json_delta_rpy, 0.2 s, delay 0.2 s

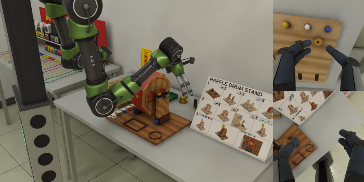R 516 -216 323, 34 -13 -93, -34 -94 1, 101, tips 0 -60 145, 12 58 147, -12 58 147. L 384 572 81, 0 0 -100, -31 95 0, 36, tips 0 27 145, 12 -25 146, -12 -26 147. Base. Camera -217 -1250 905, 39 82 -43, 90 -44 -3

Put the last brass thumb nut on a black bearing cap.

{"right": {"grip": 0.81}, "left": {"position": {"x": 0.7, "y": 0.4, "z": -5.8}, "rotation": {"roll": 0.0, "pitch": 0.0, "yaw": 5.0}}}
